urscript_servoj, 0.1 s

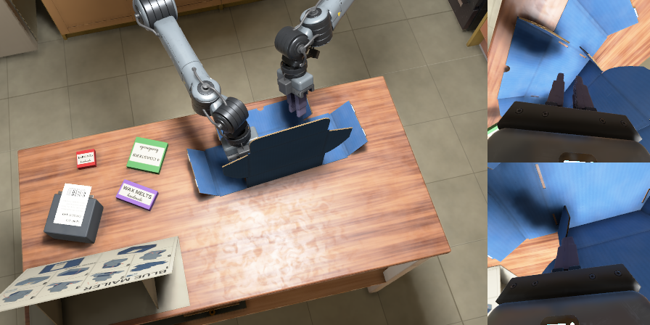R joints 10 2 -15 81 -22 -69 35, 528 -105 89, 31 14 -94, -6 99 13, 0. L joints 11 23 -52 105 -15 -80 6, 414 63 134, 41 2 -91, 83 42 38, 21. Torso joints 786. Base. Camera 1029 -225 1343, -38 8 -92, 25 97 -2
servoj([0.1665, 0.0363, -0.2634, 1.4144, -0.3826, -1.2002, 0.6124]) # right
rq_move(255) # right
servoj([0.1987, 0.3978, -0.9146, 1.8387, -0.2698, -1.3957, 0.0972]) # left
rq_move(199) # left
set_torso([0.786])
set_base([0.000, 0.000, 0.0000])

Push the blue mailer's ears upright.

servoj([0.1688, 0.0534, -0.2903, 1.3757, -0.3556, -1.1613, 0.6111]) # right
servoj([0.0738, 0.3334, -0.6865, 1.8655, -0.4996, -1.4369, -0.1217]) # left
set_torso([0.785])
set_base([0.000, 0.000, -0.0001])
